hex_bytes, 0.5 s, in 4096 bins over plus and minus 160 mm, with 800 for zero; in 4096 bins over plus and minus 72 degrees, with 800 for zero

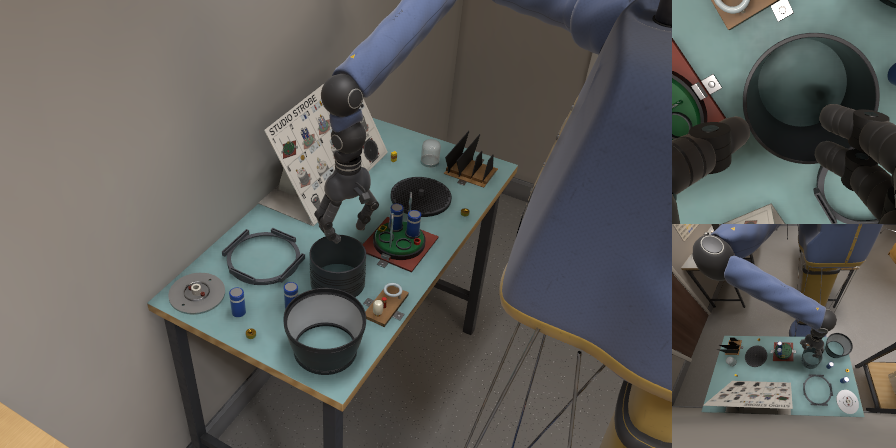R 29 1142 1331, 0 100 0, -89 0 -45, 50, tips 0 -37 176, 15 36 178, -15 36 178. Base. Camera 2070, 0 65 76, 100 0 0

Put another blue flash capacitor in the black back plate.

93CE2C95180E7FE9F6ABD800800800800800800800800800800800800
